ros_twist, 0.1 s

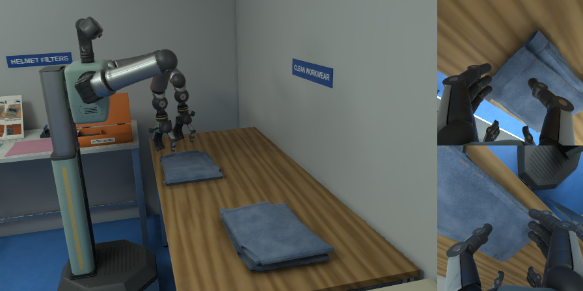R 383 -82 913, 5 -1 -100, -70 71 -4, 64, tips 0 -42 145, 23 40 147, 0 40 146, -23 40 147. L 498 35 917, 2 0 -100, 65 -76 1, 65, tips 0 42 145, 23 -41 147, 0 -40 146, -23 -41 147. Base. Camera 257 -2025 1558, 19 93 -32, 98 -22 -5

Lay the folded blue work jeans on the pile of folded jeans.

right_twist: {linear: {x: 0.003, y: -0.111, z: -0.009}, angular: {x: -0.03, y: -0.03, z: 0.59}}
right_gripper: {position: 0.070}
right_thumb: {thumb_x: 0.000, thumb_y: -0.017, thumb_z: 0.000}
right_index: {index_x: 0.000, index_y: 0.027, index_z: 0.000}
right_middle: {middle_x: 0.000, middle_y: 0.025, middle_z: 0.000}
right_ring: {ring_x: 0.000, ring_y: 0.025, ring_z: 0.000}
left_twist: {linear: {x: -0.046, y: -0.051, z: -0.013}, angular: {x: -0.01, y: -0.12, z: 0.64}}
left_gripper: {position: 0.071}
left_thumb: {thumb_x: 0.000, thumb_y: 0.016, thumb_z: 0.000}
left_index: {index_x: 0.000, index_y: -0.020, index_z: 0.000}
left_middle: {middle_x: 0.000, middle_y: -0.025, middle_z: 0.000}
left_ring: {ring_x: 0.000, ring_y: -0.018, ring_z: 0.000}
cmd_vel: {linear: {x: 0.000, y: 0.000}, angular: {z: 0.00}}
